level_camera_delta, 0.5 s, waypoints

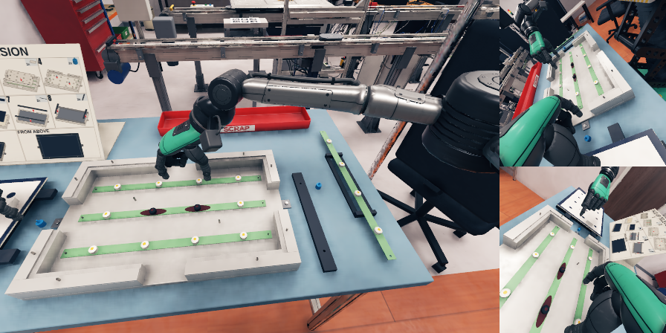R -135 363 322, -1 100 0, -100 -1 2, 52, tips 15 1 125, 15 92 125, 6 44 74, -10 40 66, -21 39 59. L -476 364 209, 0 100 -1, -97 0 -26, 48, tips 15 -5 125, 15 -93 125, 6 -44 74, -10 -40 66, -21 -39 60. Base. Head -6 40. Camera 444, 1 72 69, 100 -1 0

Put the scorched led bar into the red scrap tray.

R525500496501534500471t500520500i500477500m500500500l500500500 L534501511501467500472t500481500i500523500m500500500r500500500l501500499 B500500500 E500499
